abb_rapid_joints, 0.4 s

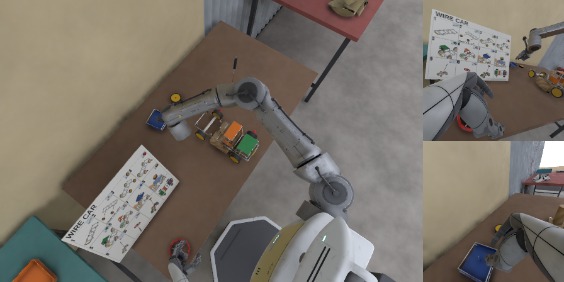R joints 87 42 -108 72 -132 60 -20, 807 -252 107, 58 20 -79, 29 -96 -2, 12, tips 15 30 134, 16 70 136, 7 47 80, -11 44 71. L joints -10 65 -25 137 -139 27 -109, 343 142 94, 0 -77 -64, -100 0 0, 39, tips 12 -13 134, 16 -89 135, 7 -47 80, -11 -43 72. Torso joints 690. Base. Camera 298 92 1204, 21 -31 -93, -81 -59 1
T_ROB_R: MoveAbsJ [87.2,42.1,-107.6,72.4,-131.7,59.9,-20.2], vmax, fine, tool0;
T_ROB_R: g_MoveTo 12.1;
T_ROB_R: Set_thumb [15.3,30.5,134.1];
T_ROB_R: Set_index [16.5,70.2,135.6];
T_ROB_R: Set_middle [6.7,47.4,80.1];
T_ROB_R: Set_ring [-10.9,43.5,71.3];
T_ROB_L: MoveAbsJ [-10.1,65.4,-25.4,136.6,-138.6,26.7,-109.4], vmax, fine, tool0;
T_ROB_L: g_MoveTo 39.3;
T_ROB_L: Set_thumb [12.4,-12.8,134.0];
T_ROB_L: Set_index [16.4,-89.2,135.3];
T_ROB_L: Set_middle [6.6,-47.4,80.2];
T_ROB_L: Set_ring [-10.8,-43.4,71.9];
Set_torso [689.7];
Set_base [0.0,0.0,0.0];

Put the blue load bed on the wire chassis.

T_ROB_R: MoveAbsJ [84.3,34.6,-105.7,60.4,-128.7,63.7,-19.0], vmax, fine, tool0;
T_ROB_R: g_MoveTo 36.4;
T_ROB_R: Set_thumb [12.2,13.4,134.2];
T_ROB_R: Set_index [16.1,88.2,135.7];
T_ROB_R: Set_middle [6.7,47.3,80.0];
T_ROB_R: Set_ring [-10.8,43.5,71.4];
T_ROB_L: MoveAbsJ [-10.2,65.3,-25.4,136.7,-138.7,26.8,-109.3], vmax, fine, tool0;
T_ROB_L: g_MoveTo 39.7;
T_ROB_L: Set_thumb [12.7,-13.2,134.1];
T_ROB_L: Set_index [16.7,-89.4,135.2];
T_ROB_L: Set_middle [6.7,-47.0,80.3];
T_ROB_L: Set_ring [-10.8,-44.1,71.4];
